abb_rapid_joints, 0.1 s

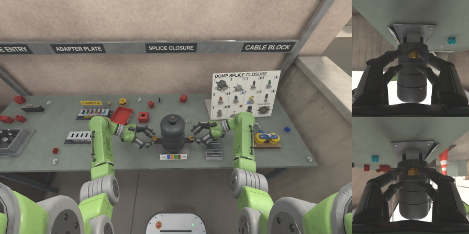R joints 15 5 36 50 105 -131 -140, 518 -105 909, -1 85 -53, -100 -1 1, 31, tips 18 -24 147, 18 24 146, -18 23 147, -18 -24 147. L joints 20 -2 41 52 108 -136 -138, 496 132 909, 1 -85 -53, 100 1 0, 31, tips 19 23 146, 18 -24 146, -18 -23 146, -18 23 147. Torso joints 760. Base. Head 0 52. Camera 109 0 1600, 61 0 -79, 0 -100 0
T_ROB_R: MoveAbsJ [15.4,4.6,35.9,50.3,105.2,-131.3,-140.0], vmax, fine, tool0;
T_ROB_R: g_MoveTo 31.3;
T_ROB_R: Set_thumb [18.0,-23.6,147.1];
T_ROB_R: Set_index [18.4,23.7,146.4];
T_ROB_R: Set_middle [-18.4,22.9,146.9];
T_ROB_R: Set_ring [-18.4,-23.5,146.7];
T_ROB_L: MoveAbsJ [19.6,-1.5,41.4,51.7,107.9,-135.9,-137.8], vmax, fine, tool0;
T_ROB_L: g_MoveTo 31.2;
T_ROB_L: Set_thumb [18.6,23.5,146.4];
T_ROB_L: Set_index [18.4,-23.7,146.3];
T_ROB_L: Set_middle [-18.4,-23.5,146.4];
T_ROB_L: Set_ring [-18.4,23.1,146.7];
Set_torso [760.0];
Set_base [0.0,0.0,0.0];
Set_head [0.0,52.1];

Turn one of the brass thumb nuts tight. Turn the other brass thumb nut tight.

T_ROB_R: MoveAbsJ [12.1,4.8,35.0,51.4,102.7,-126.8,-140.7], vmax, fine, tool0;
T_ROB_R: g_MoveTo 31.1;
T_ROB_R: Set_index [18.4,24.1,146.8];
T_ROB_R: Set_middle [-18.4,23.2,146.9];
T_ROB_R: Set_ring [-18.4,-22.9,146.7];
T_ROB_L: MoveAbsJ [17.1,-4.6,41.9,55.0,106.3,-132.9,-137.8], vmax, fine, tool0;
T_ROB_L: g_MoveTo 31.0;
T_ROB_L: Set_thumb [18.6,23.6,146.3];
T_ROB_L: Set_index [18.4,-23.9,146.8];
T_ROB_L: Set_middle [-18.4,-23.1,147.0];
T_ROB_L: Set_ring [-18.4,22.8,146.7];
Set_base [0.0,0.1,0.0];
